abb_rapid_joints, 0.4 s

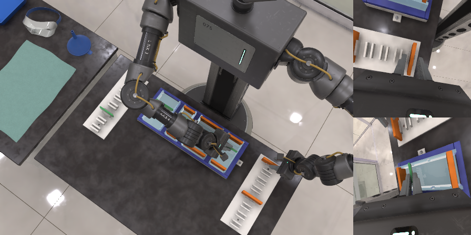R joints 69 -10 -109 84 -41 3 -85, 295 197 59, -38 49 -79, 91 3 -41, 5. L joints 66 86 -117 123 -34 -3 -156, 242 391 52, 0 -44 -90, -100 0 0, 30. Torso joints 870. Base. Camera 712 204 1454, -27 -18 -95, -57 82 1
T_ROB_R: MoveAbsJ [69.2,-10.2,-109.1,84.1,-41.4,3.4,-84.7], vmax, fine, tool0;
T_ROB_R: g_MoveTo 4.9;
T_ROB_L: MoveAbsJ [66.4,85.5,-116.7,123.4,-34.1,-3.3,-155.8], vmax, fine, tool0;
T_ROB_L: g_MoveTo 29.6;
Set_torso [870.3];
Set_base [0.0,0.0,0.0];

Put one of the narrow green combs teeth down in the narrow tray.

T_ROB_R: MoveAbsJ [70.9,-12.8,-110.1,84.8,-44.3,-0.1,-81.5], vmax, fine, tool0;
T_ROB_R: g_MoveTo 0.0;
T_ROB_L: MoveAbsJ [64.3,83.8,-117.6,121.5,-31.2,-3.7,-156.9], vmax, fine, tool0;
